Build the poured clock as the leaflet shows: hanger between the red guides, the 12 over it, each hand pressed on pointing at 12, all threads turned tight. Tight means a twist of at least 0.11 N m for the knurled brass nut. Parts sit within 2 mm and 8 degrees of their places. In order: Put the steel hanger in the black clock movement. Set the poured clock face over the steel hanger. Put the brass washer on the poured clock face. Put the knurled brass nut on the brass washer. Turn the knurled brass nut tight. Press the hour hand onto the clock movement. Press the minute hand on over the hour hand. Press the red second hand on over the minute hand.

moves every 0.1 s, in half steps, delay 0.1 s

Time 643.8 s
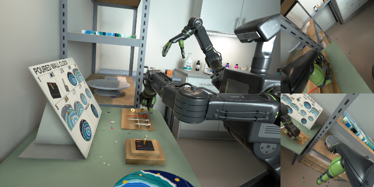C513 R555505540500600499400500496096t515488623i521606624m504606625r487607622l472604602e628507569 L521574476499600500510500401010t518471607i518436608m506456563r490458556l478459551e542533380

hold
hold
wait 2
L500496494
L499492490
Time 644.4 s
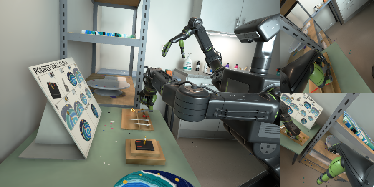C513 R555505540500600499400500496096t515488623i521606624m504606625r487607622l472604602e628507569 L521573476499600500510500401011t518471607i518436608m506455563r490457556l478458551e542533379

L494484481499500502500
L492480473
L488474460499500504500
L484470446499500504500
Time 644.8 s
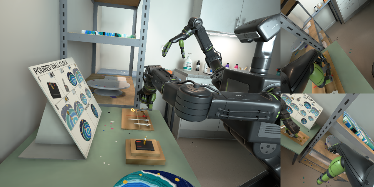C513 R555505540500600499400500496096t515488623i521606624m504606625r487607622l472604602e628507569 L519569470497600499510500401011t518471607i518436608m506455563r490457556l478458551e542531375

L480470435499502504500
L478474427498502507500e512486444
L476478422498500507500e514486443
L474482416498500507500e517494440
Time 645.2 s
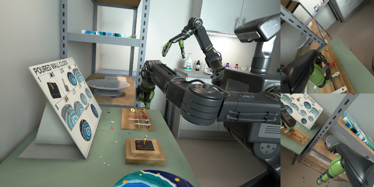C513 R555505540500600499400500496096t515488623i521606624m504606625r487607622l472604602e628507569 L514564455493600499510499400011t518471607i518436608m506455563r490457556l478458551e545528363

L474488414498502507500e520500442
L473492412499502509500
L472498414499500509500
L473500418498500507500
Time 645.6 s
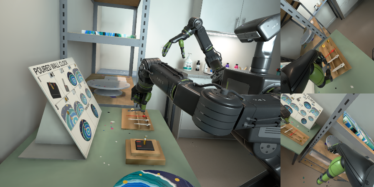C513 R555505540500600499400500496096t515488623i521606624m504606625r487607622l472604602e628508569 L508562437486599498509499400011t518471607i518436608m506455563r490457556l478458551e550529350

L479500431497502505500
L483500445497502505500
L488498462
L492498475499500502500
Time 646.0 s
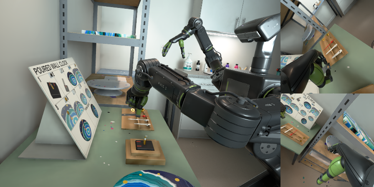C513 R555505540500600499400500496096t515488623i521606624m504606625r487607622l472604602e628508570 L504563425483598496508498400011t518471607i518436608m506455563r490457556l478458551e553531343

hold
L501498496
hold
hold
B500501500
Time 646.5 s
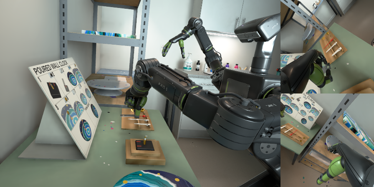C513 R555505540500600499400500496096t515488623i521606624m504606625r487607622l472604602e628508569 L503563423482598496508497400011t518471607i518436608m506455563r490457556l478458551e554531343

B498509502
B495524505
B492539507
B490547509
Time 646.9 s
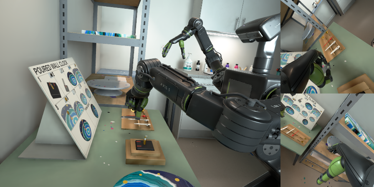C513 R556506531500600499400500495096t515488623i521606624m504606625r487607622l472604602e629507560 L505563414483598495509497400011t518471607i518436608m506455563r490457556l478458551e558531332

B490549510
B491542508
L499500511500500500500 B494529505
B497512503
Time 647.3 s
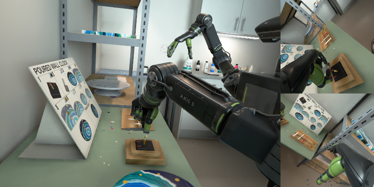C513 R559504509500600500400500492096t515488623i521606624m504606625r487607622l472604602e630508543 L511563391482598496512498401011t518471607i518436608m506455563r490457556l478458551e564531314

hold
hold
L500498500
hold
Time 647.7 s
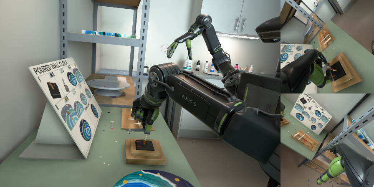C513 R558506511500600499400500492096t515488623i521606624m504606625r487607622l472604602e630508543 L511563393483598495512497401011t518471607i518436608m506455563r490457556l478458551e565531313

hold
hold
hold
hold
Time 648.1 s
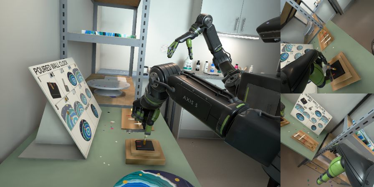C513 R558505510500600499400500492096t515488623i521606624m504606625r487607622l472604602e630508543 L511563392482598496512498401011t518471607i518436608m506455563r490457556l478458551e565531313

L501502498502500499500
L502504493504500501500
L503506491
L503506495504500501500
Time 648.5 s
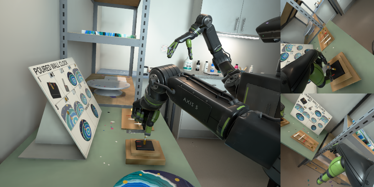C513 R558505510500600499400500492096t515488623i521606624m504606625r487607622l472604602e630508543 L511564391482598497512500401011t518471607i518436608m506455563r490457556l478458551e566532312

hold
hold
L501498498
hold
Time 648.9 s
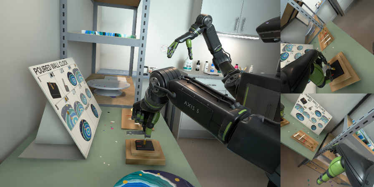C513 R558505510500600499400500492096t515488623i521606624m504606625r487607622l472604602e630508543 L511564391482598499512501401011t518471607i518436608m506455563r490457556l478458551e566533311

hold
hold
hold
L501502498
L501508496499498502500
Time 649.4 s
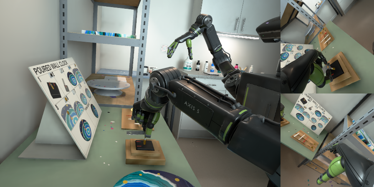C513 R558505510500600499400500492096t515488623i521606624m504606625r487607622l472604602e630508543 L511564391482598499512501401011t518471607i518436608m506455563r490457556l478458551e566533311

L501516496
L501522496
L501524498t499497499i501507497
L501522498
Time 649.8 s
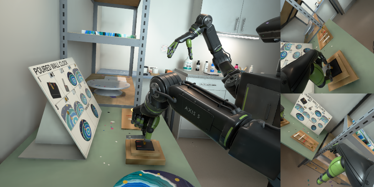C513 R558505510500600499400500492096t515488623i521606624m504606625r487607622l472604602e630508543 L511569390481598498513500401011t518471607i518436608m506455563r490457556l478458551e567535310

L501520498
L501516498
L502512499
L502508499
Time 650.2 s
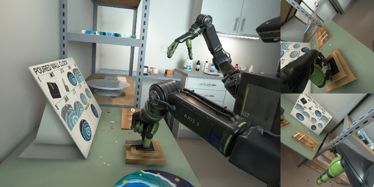C513 R558505510500600499400500492096t515488623i521606624m504606625r487607622l472604602e630508543 L511573390481598498513500401011t517472607i518437608m506455563r490457556l478458551e567537310

hold
hold
hold
Lt500498499i501503499
Lt501500500i500501500
